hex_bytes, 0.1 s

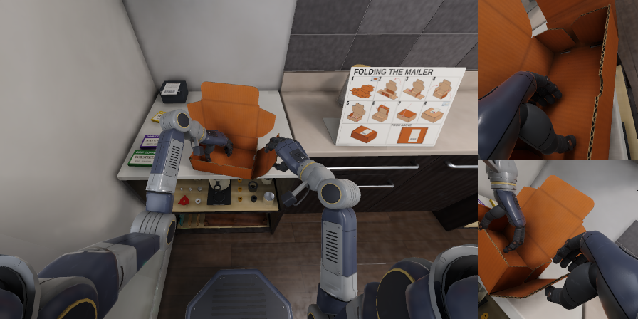R 107 446 375, -29 79 55, -37 -62 70, 37, tips 13 20 124, 21 71 125, 4 72 125, -12 71 122, -27 83 109. L -79 537 457, -1 100 4, -90 1 -45, 63, tips 15 -5 124, 21 -84 125, 4 -82 125, -12 -85 122, -28 -86 109. Base. Camera 554, 0 77 63, 100 0 0

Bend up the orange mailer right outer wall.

7727AF7C38058068129E67FC7F280080080080080080080080080080080080080080080080080080080080C800800800800800800800800800800800800800800800800800800
